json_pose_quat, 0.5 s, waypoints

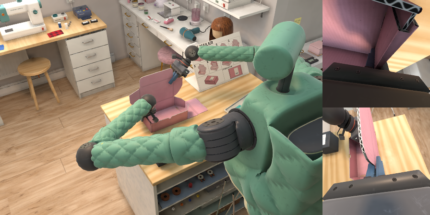R 834 10 197, 3 71 -71, 100 0 4, 3. L 798 217 26, 44 -1 -90, 1 100 0, 10. Base. Camera -520 751 1251, 70 -35 -63, -48 -88 -4
{"right": {"position": [0.834, 0.010, 0.197], "rotation": [0.257, -0.645, -0.661, -0.285], "gripper": 0.003}, "left": {"position": [0.798, 0.217, 0.026], "rotation": [0.224, 0.006, 0.974, -0.002], "gripper": 0.010}, "base": [0.000, 0.000, 0.000]}

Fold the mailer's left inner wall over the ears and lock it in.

{"right": {"position": [0.833, 0.011, 0.195], "rotation": [0.265, -0.641, -0.667, -0.272], "gripper": 0.000}, "left": {"position": [0.798, 0.217, 0.006], "rotation": [0.224, 0.002, 0.975, -0.001], "gripper": 0.008}}
